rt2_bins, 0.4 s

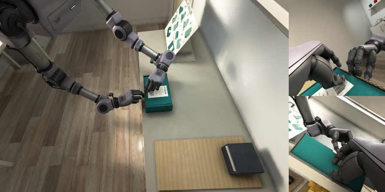R 443 -99 834, 68 48 -56, 49 27 83, 17, tips 15 31 125, 22 63 126, 5 63 125, -11 40 66, -27 38 59. L 491 -88 892, -21 -57 -80, 6 80 -59, 11, tips 17 -28 124, 22 -64 125, 5 -43 75, -11 -39 66, -27 -37 60. Base. Camera 671 -522 1559, -24 50 -83, 94 32 -8

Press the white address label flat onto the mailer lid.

0 122 126 127 128 128 128 205 128 127 128 128 129 128 128 129 128 128 128 128 128 128 128 128 128 134 128 128 128 209 127 128 128 128 126 128 128 128 128 128 128 128 128 128 128 128 128 128
